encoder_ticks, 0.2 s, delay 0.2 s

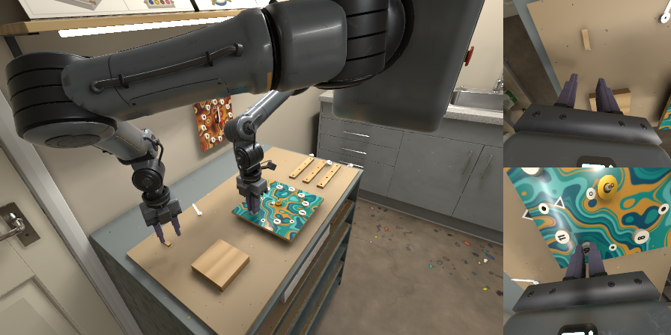R joints 63 -4 -105 77 -72 -23 85, 340 79 68, 0 0 -100, -100 8 0, 12. L joints 83 50 -121 92 -54 -6 -69, 451 338 103, 0 0 -100, -36 -93 0, 36. Torso joints 769. Base. Camera -86 584 633, 55 -66 -52, -79 -61 -7
2766,2002,856,2928,1234,1784,3019,12,2994,2614,676,3099,1430,1982,1263,36,769,0,0,2048

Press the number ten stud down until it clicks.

2748,1994,843,2897,1259,1779,2995,12,2995,2616,676,3102,1429,1982,1263,36,768,0,0,2048
